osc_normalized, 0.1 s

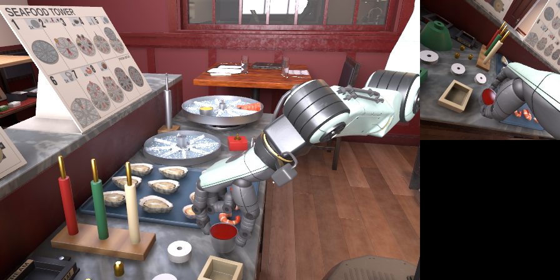R 540 555 46, 2 0 -100, 97 -23 2, 26, tips 19 25 149, 19 88 150, 8 53 77, -13 50 69. Base. Camera 447 1031 404, 22 -91 -36, -97 -24 0

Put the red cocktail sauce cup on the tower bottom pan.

[0.026, -0.098, 0.041, 0.001, -0.001, 0.020, 0.81, 0.000, 0.000, 0.000, 0.000, 0.000, 0.000, 0.000, 0.006, -0.007, 0.000, 0.000, 0.000, 0.000, 0.000, 0.000]
